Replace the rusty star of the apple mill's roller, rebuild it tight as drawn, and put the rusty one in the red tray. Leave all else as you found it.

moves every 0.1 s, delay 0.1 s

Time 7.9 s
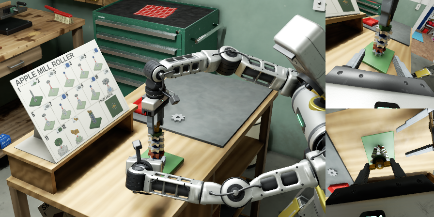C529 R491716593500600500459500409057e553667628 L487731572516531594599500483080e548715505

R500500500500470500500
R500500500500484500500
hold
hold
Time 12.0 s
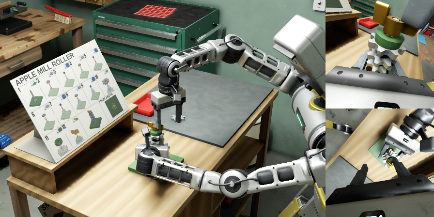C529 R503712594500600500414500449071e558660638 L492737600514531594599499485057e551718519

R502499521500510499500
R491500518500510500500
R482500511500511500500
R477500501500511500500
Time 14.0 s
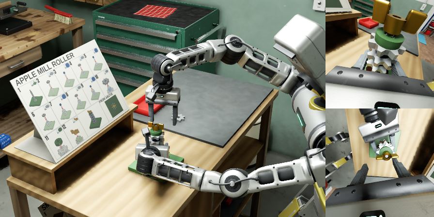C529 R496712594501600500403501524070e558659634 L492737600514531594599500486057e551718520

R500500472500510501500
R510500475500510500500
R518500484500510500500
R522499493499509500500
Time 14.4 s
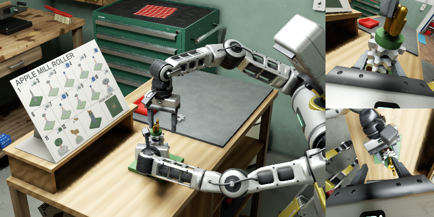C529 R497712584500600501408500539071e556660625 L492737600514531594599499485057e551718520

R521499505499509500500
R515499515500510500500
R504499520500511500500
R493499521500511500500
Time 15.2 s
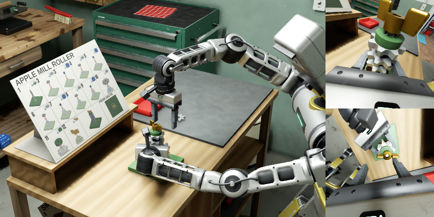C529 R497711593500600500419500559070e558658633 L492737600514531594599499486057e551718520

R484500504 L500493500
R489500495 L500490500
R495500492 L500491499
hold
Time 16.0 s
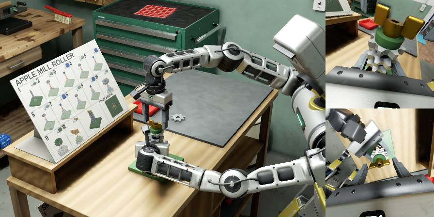C529 R491711593500600500419500559071e555662625 L492734600514531594599499486057e550718519

R507496513495507508500e515482537
R511495518493509512500 L500492500
R515495518492511512500 L500485500
R517496517491512513500 L500477500
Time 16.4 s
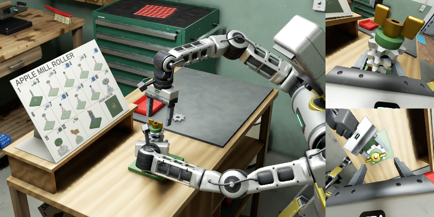C529 R494710598487599493427495568078e560656639 L492733600514531594599499485057e550718519

R518498516491511513500 L500472499
R520503512491511513500 L500467499
R520509507491511513500 L500468499
R515515500492511512500e519503525 L500471499
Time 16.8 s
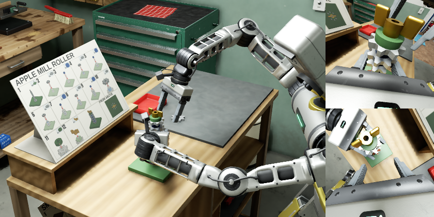C529 R502710605465592484441492580078e573652658 L492721600514531594599500485057e549715517

R508520494492511512500e508512519 L500474499
R501523490491512513500e499517513 L499478496
R497523488491512513500e494518507 L498483490
R495522486491511513500e489521503 L497488479
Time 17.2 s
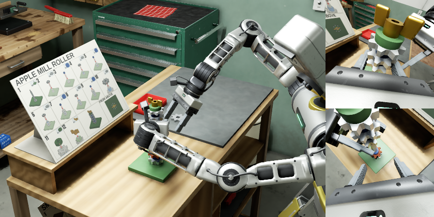C529 R504719602445581480457493590078e578656667 L491711598514531594599500486057e547710516

R495521486491511513500e486522500 L496493469
R495518488492510512500 L495497462
R496515490493509510500 L494499458
R497509493496506507500 L493499457e501498476
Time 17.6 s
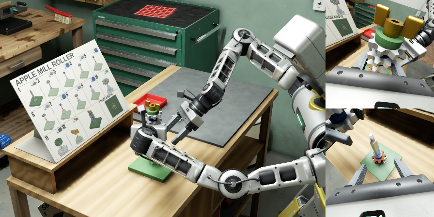C529 R502728596429568481472498596078e573665668 L490709585514531594599500486057e547710509

R499503497 L494498457e500496477
R500500500 L495498460e500495481
L495499465e501495485
L496499474
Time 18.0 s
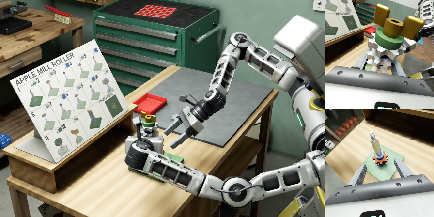C529 R501729595426564482476499597078e570669667 L487709567514530594599500486057e547709499

L497499482
L499498490
hold
hold
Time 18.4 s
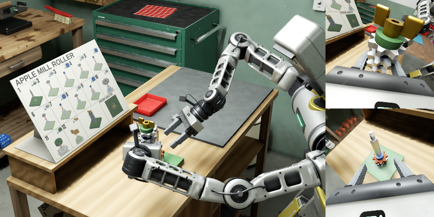C529 R501729595426564482476499597078e570668667 L486709560514531594599499486057e548708496

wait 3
R501500500 L501498501
R501499500499500500500
hold
R501500500
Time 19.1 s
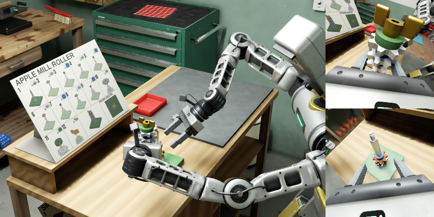C529 R501729595426564482476500597078e570669667 L486709560514531594599500485057e548708496

hold
R500500500
R493506499
R484514496
R479519495
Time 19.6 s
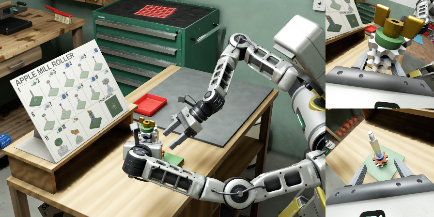C529 R499731595426564482476500597078e570669667 L486709560514531594599500485057e548708496

R479518495e486509486
R483515496
R486512496
R492507498
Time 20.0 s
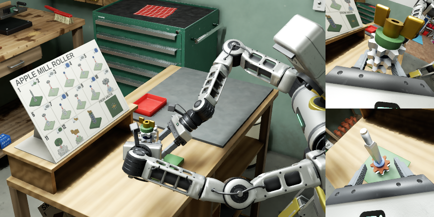C529 R491739593426565482476500597078e564673661 L486709560514531594599500486057e548708496

R497502499
hold
R501500500500500500489
hold
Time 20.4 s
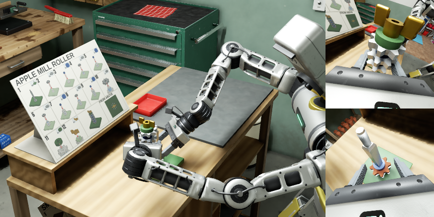C529 R489740592426564481476500597078e563675660 L486709560514531594599499486057e548708496

hold
hold
R500499500500501500477
hold
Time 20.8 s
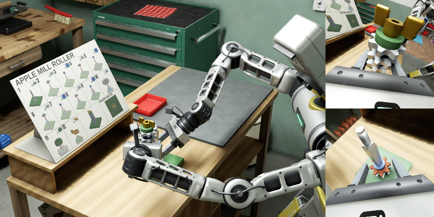C529 R490740592426565482476500597059e563675660 L486709560514531594599500485057e548708496

hold
R500492500
R500482500
R501469500e507480501
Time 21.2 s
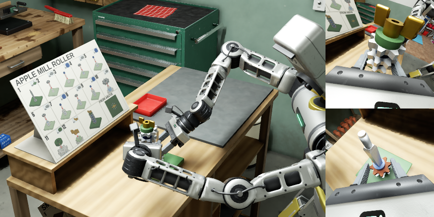C529 R489738592426565482477500597059e563675660 L486709560514531594599499485057e548708496

R501462500e509475500
R500458500e511475501
R500457500e511477500
R500458500e511479500
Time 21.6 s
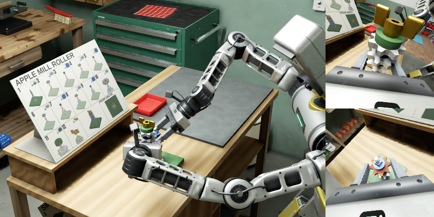C529 R489722592426565482477500597059e566665660 L486709560514531594599499485057e548708496

R501460500e510482500
R503468504e511486504
R506478510
R512488521
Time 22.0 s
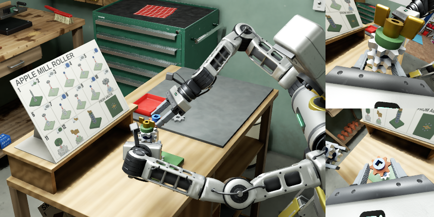C529 R490707594426565482477500597059e571657661 L486709560514531594599500485057e548708496

R518496531
R522502538
R524507540e533512533
R523510539e534515531
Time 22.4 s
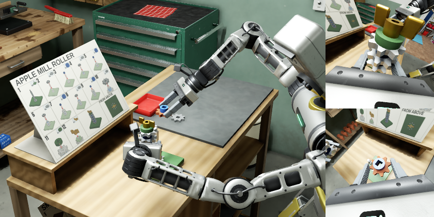C529 R498706607426564482477500597059e581659672 L486709560514531594599499485057e548708496

R523512538e534521529
R522516538e534531529
R522519537e535535526
R521522536
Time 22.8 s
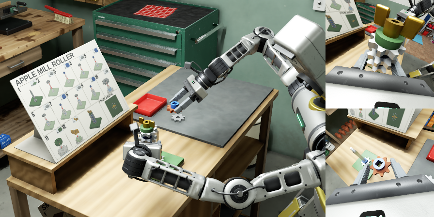C529 R508712624426564482477500597059e595669685 L486709560514531594599499485057e548708496

R520524534
R519528532
R518530531
R518533529
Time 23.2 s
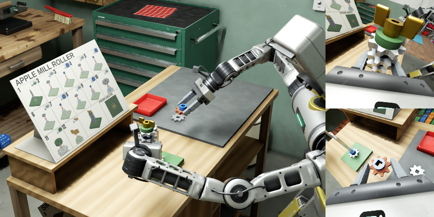C529 R516724639426564482477500597059e611683693 L486709560514531594599499485057e548708496

R516534527
R515535524
R513533521
R510526516e515505500
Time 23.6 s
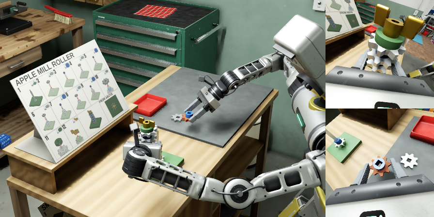C529 R522739650426565482477500597059e625694694 L486709560514531594599499485057e548708496

R507518512e508500500
R504509507501500500500
hold
hold
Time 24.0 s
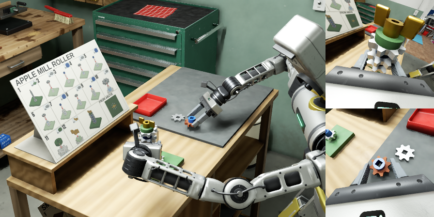C529 R525746654426565482477500597059e630695694 L486709560514531594599499486057e548708496

hold
R501508499
R501515499
R501514500
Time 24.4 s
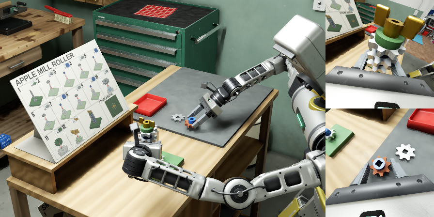C529 R525748654426565483477499597059e629695694 L486709560514531594599500485057e548708496

R501508500
R501504500
R500502500500500500511
R500501500
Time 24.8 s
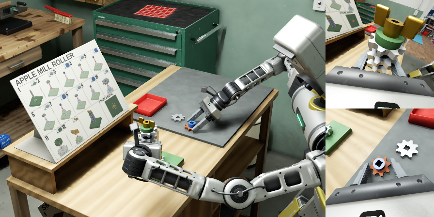C529 R525751654426565482477499597059e628694694 L486709560514531594599500485057e548708496

hold
hold
R501499500
R500493500
R499488500500500500496
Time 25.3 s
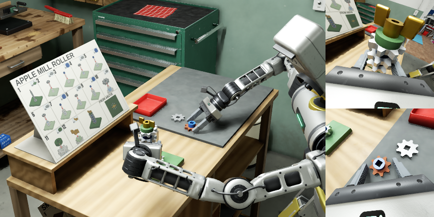C529 R525751654426565482476500597070e628694694 L486709560514531594599500485057e548708496

R499491500
hold
R500500500
R500500500500500501460
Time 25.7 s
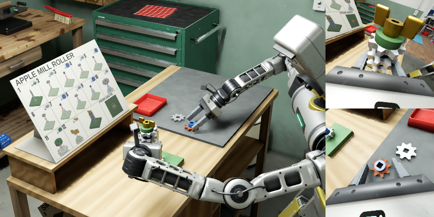C529 R525748654426565482477500597066e628694694 L486709560514531594599500485057e548708496

R501500500500500501460
R501500500500500500478
hold
hold
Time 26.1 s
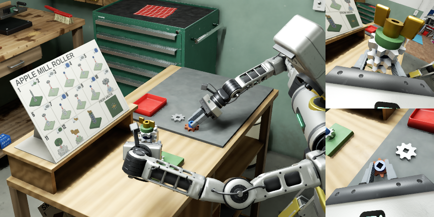C529 R525748654425564482476499597029e629695694 L486709560514531594599500485057e548708496

hold
R500499500
R499493502
R496488506
R489490516
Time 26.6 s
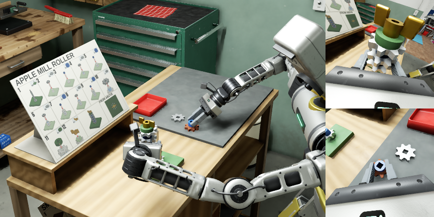C529 R524746655426564482476499597029e629694694 L486709560514531594599500485057e548708496

R481496526500499500500
R476500533
R475501534
R481503526500500501500
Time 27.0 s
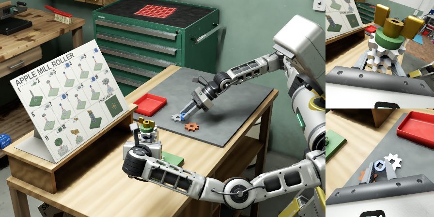C529 R516745666426565481475500597029e625693694 L486709560514531594599500486057e548708496

R489506517
R496505509
R499501503500500500500
hold
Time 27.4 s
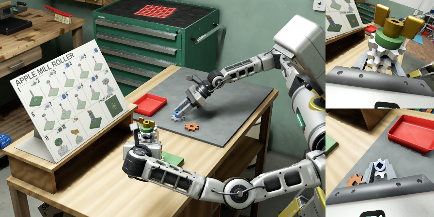C529 R511747672426564481475500597029e621692694 L486709560514531594599499486057e548708496

hold
R500501499500501500500
R500502499500503500500
R500503499
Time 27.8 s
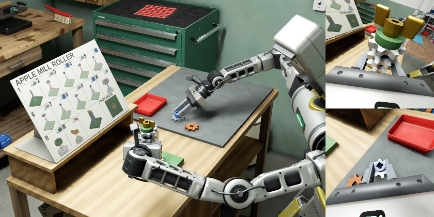C529 R511747672425564482476500597029e620692694 L486709560514531594599500486057e548708496

R500503499
R501503500
R501502500500500500540
R501500500500500500540
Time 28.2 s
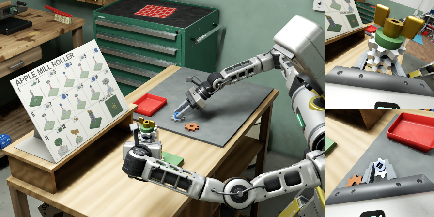C529 R511748672425564483478500598031e620692694 L486709560514531594599500485057e548708496

R500500500500500500529
hold
hold
R501504500
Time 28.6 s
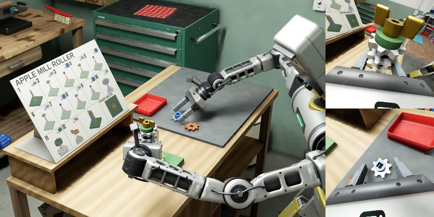C529 R511748672425564483478500598076e620692694 L486709560514531594599500485057e548708496

R501507500500500500491
R501507500
R500504500
hold
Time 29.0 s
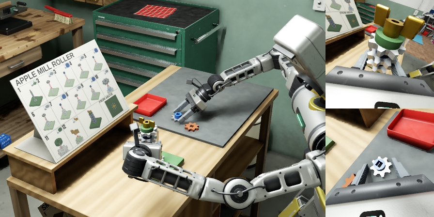C529 R511751672425564483478500598067e619692694 L486709560514531594599500485057e548708496

hold
R500500500500500500477
hold
hold
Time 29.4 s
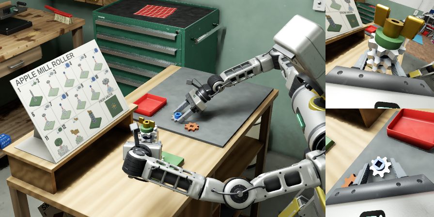C529 R511751672425564483478500598059e619692694 L486709560514531594599500485057e548708496

hold
R501499500
R501493500
R500485500
R500472497
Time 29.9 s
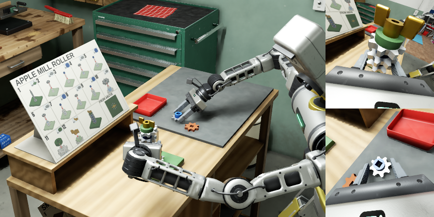C529 R511749672425564483478500598059e620692694 L486709560514531594599499485057e548708496

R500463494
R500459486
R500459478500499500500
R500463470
